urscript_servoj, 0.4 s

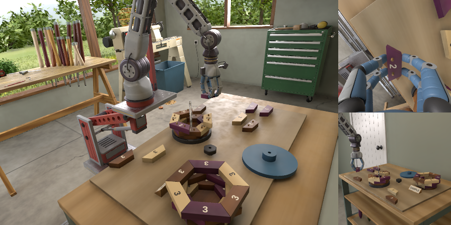R joints -16 14 126 1 40 42, 687 113 96, -1 1 -100, 89 -45 -1, 27, tips 18 -21 146, 18 22 146, -18 21 146, -18 -22 146. Torso joints 382. Base. Camera 1175 -736 472, -61 67 -43, 76 64 -8
servoj([-0.2720, 0.2507, 2.2055, 0.0163, 0.6934, 0.7246])
rq_move(200)
set_thumb([0.018, -0.021, 0.146])
set_index([0.018, 0.022, 0.146])
set_middle([-0.018, 0.021, 0.146])
set_ring([-0.018, -0.022, 0.146])
set_torso([0.382])
set_base([0.000, 0.000, 0.0000])

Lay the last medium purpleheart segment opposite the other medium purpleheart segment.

servoj([-0.0324, 0.2396, 2.1342, 0.0033, 0.7728, 1.2426])
rq_move(231)
set_thumb([0.018, -0.013, 0.143])
set_index([0.018, 0.010, 0.142])
set_middle([-0.018, 0.008, 0.142])
set_ring([-0.018, -0.009, 0.142])
